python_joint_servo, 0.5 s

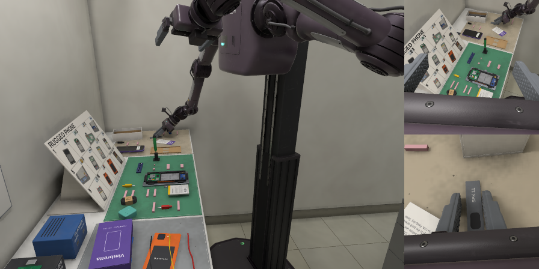R joints 1 51 -85 22 48 16 -67, 303 -648 15, 77 -11 -63, -13 -99 1, 27. L joints -24 71 49 135 -62 43 -120, 352 173 556, 15 -88 -45, -99 -11 -13, 110. Torso joints 934. Base. Camera 544 868 562, -32 -89 -34, -94 34 0
right.servo_j([0.012, 0.882, -1.485, 0.380, 0.845, 0.278, -1.161])
right.gripper.move(0.027)
left.servo_j([-0.414, 1.246, 0.856, 2.362, -1.089, 0.756, -2.088])
left.gripper.move(0.110)
torso.move(0.934)
base.move(0.000, 0.000, 0.000)

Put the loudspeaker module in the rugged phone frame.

right.servo_j([0.014, 0.875, -1.483, 0.368, 0.839, 0.277, -1.162])
right.gripper.move(0.020)
left.servo_j([-0.413, 1.249, 0.854, 2.362, -1.086, 0.755, -2.086])
